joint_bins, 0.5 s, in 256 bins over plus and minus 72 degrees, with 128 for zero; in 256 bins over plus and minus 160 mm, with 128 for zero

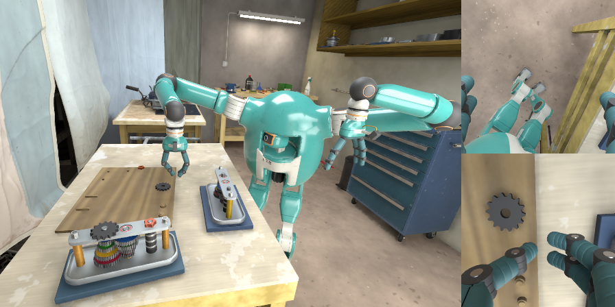R joints 119 101 -96 120 100 -77 -77, 428 -353 91, 1 0 -100, -49 87 -1, 9, tips 0 -9 146, 12 18 147, -12 17 147. L joints 115 89 -57 131 -62 100 26, 358 230 218, 0 1 -100, 69 -73 0, 126, tips 0 75 145, 12 -74 147, -12 -74 147. Torso joints 388. Base. Camera 1170 75 503, -90 -26 -36, -30 95 7

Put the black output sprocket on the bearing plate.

125 130 127 126 127 131 127 70 128 111 128 128 138 128 128 138 128 128 128 128 128 128 128 128 255 128 128 128 128 128 128 128 128 128 128 128 128 128
